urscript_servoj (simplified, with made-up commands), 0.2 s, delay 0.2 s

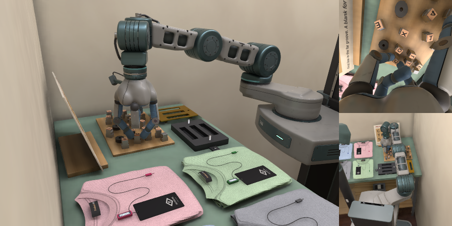R joints 56 -73 69 21 -60 90 -95, 616 76 40, 0 0 -100, -99 14 0, 15, tips 0 -16 158, 126 0 136, 0 17 158, 23 0 98. Torso joints 544. Base. Camera 650 702 353, -18 -91 -37, -98 19 2
servoj([0.9791, -1.2822, 1.2046, 0.3689, -1.0468, 1.5689, -1.6564])
rq_move(232)
set_thumb([0.000, -0.016, 0.158])
set_index([0.126, 0.000, 0.136])
set_middle([0.000, 0.017, 0.158])
set_ring([0.023, 0.000, 0.098])
set_torso([0.544])
set_base([0.000, 0.000, 0.0000])

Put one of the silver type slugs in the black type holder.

rq_move(255)
set_thumb([0.000, -0.013, 0.157])
set_middle([0.000, 0.012, 0.156])
set_base([0.000, 0.000, -0.0003])
